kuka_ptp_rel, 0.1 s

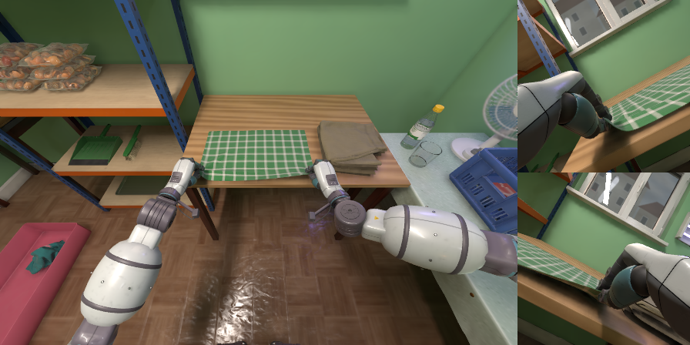R joints 65 63 -81 122 -43 -55 110, 672 -206 810, 69 13 -71, 71 5 70, 0, tips 20 52 153, 30 63 155, 5 61 154. L joints 17 25 -6 120 -1 -25 28, 681 241 811, 69 -12 -71, -71 4 -70, 0, tips 20 -49 153, 31 -63 155, 4 -58 153. Torso joints 438. Base. Head 0 52. Camera 211 0 1386, 62 0 -78, 0 -100 0

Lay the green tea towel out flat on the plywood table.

R: PTP_REL {A1 -0.05, A2 -0.03, A3 -0.03, A4 -0.05, A5 -0.06, A6 0.00, A7 0.05}
L: PTP_REL {A1 -0.05, A2 -0.04, A3 0.01, A4 -0.05, A5 0.01, A6 0.06, A7 -0.05}
